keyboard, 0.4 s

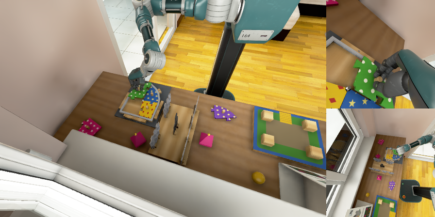R -159 611 525, 0 100 -1, -94 0 34, 5, tips 15 35 125, 23 55 126, 6 56 126, -11 43 56, -22 42 51. Base. Camera 669, -4 84 54, 100 5 0

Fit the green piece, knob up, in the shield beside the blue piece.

> a1 f6 s4 i1 e1 x5
